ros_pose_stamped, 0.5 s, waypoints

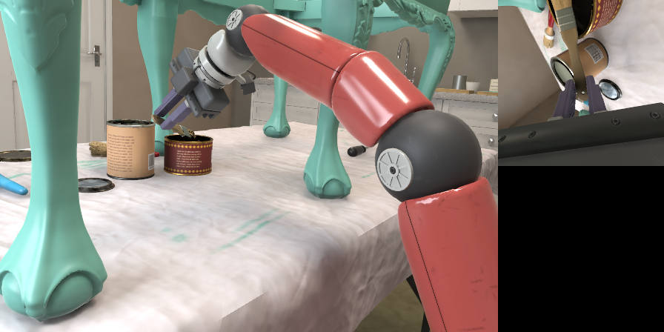R 556 -382 119, 68 -31 -67, -54 41 -74, 18. Camera 327 387 209, 10 -97 -21, -99 -11 6
pose: {position: {x: 0.5561, y: -0.3817, z: 0.1190}, orientation: {x: -0.435, y: 0.803, z: -0.325, w: 0.247}}
gripper: {position: 0.0178}

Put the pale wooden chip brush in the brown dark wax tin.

pose: {position: {x: 0.5523, y: -0.3953, z: 0.1083}, orientation: {x: -0.422, y: 0.812, z: -0.298, w: 0.272}}
gripper: {position: 0.0095}
